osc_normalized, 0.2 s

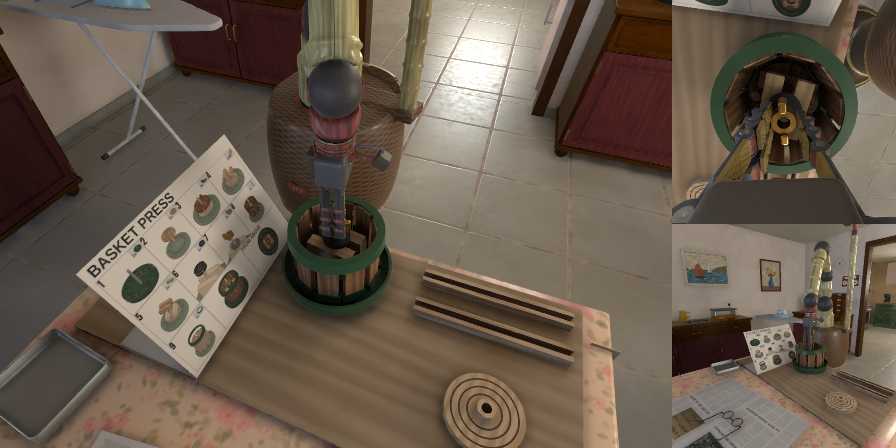R 377 228 960, -2 0 -100, -95 -31 2, 29. Base. Camera 852 516 1519, -60 -36 -71, -52 86 0

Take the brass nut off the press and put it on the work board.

[0.000, 0.000, 0.002, -0.002, 0.003, 0.339, 0.69, 0.000, 0.000, 0.000]
